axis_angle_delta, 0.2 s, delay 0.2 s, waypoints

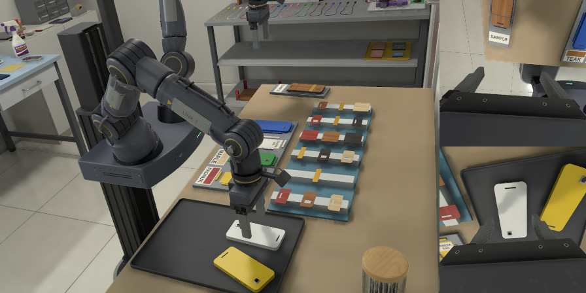R 552 -403 51, 0 1 -100, -7 -100 -1, 74. L 332 383 229, 0 0 -100, 1 -100 0, 110. Base. Camera 866 -1118 712, -40 77 -50, 91 38 -14

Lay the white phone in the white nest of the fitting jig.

right position: 0.0 -0.1 -0.1; rotation: -0.71 0.11 0.69 0.5
left position: 0.0 0.0 0.0; rotation: 0.02 -0.11 -0.99 0.5
base: 0.0 0.0 0.0
